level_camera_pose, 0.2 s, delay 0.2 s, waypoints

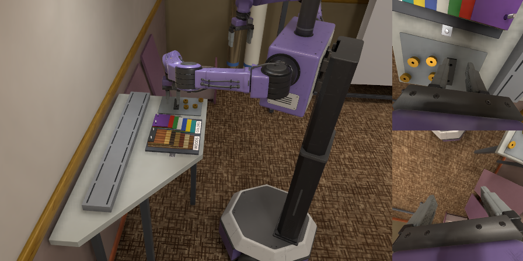R 233 678 1554, 0 100 0, -91 0 -42, 94. L -90 875 1315, -1 100 -1, -100 -1 3, 37. Base. Camera 935, 1 63 78, 100 -2 0
R558669639500600500409500458094 L477719579499600499400499503037 B500500500

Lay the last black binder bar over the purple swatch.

R558669638500600500410500457094 L481723591499600500400499502037 B500500501
